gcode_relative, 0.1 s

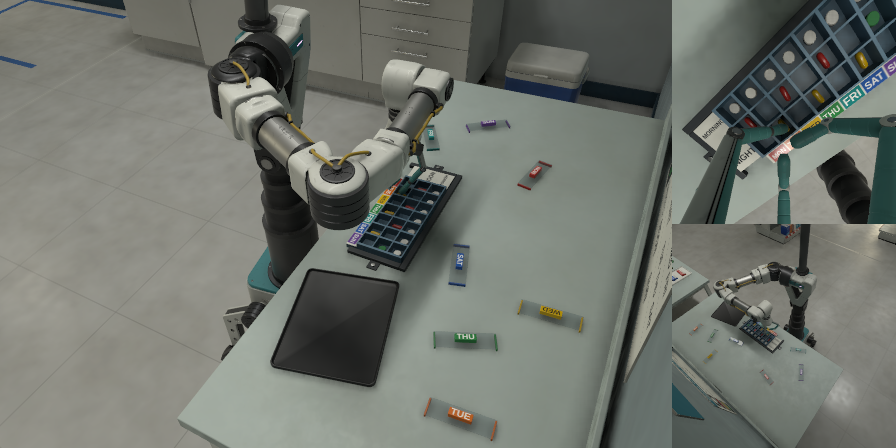R 369 -72 875, 0 0 -100, -98 -20 0, 9, tips 0 1 199, 14 8 146, -14 8 146. Base. Camera 668 -1089 1744, -32 67 -68, 93 37 -7

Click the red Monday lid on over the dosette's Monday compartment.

G91 G1 X1.1 Y-0.4 Z-0.2 A0.0 B0.0 C0.5 S8.8
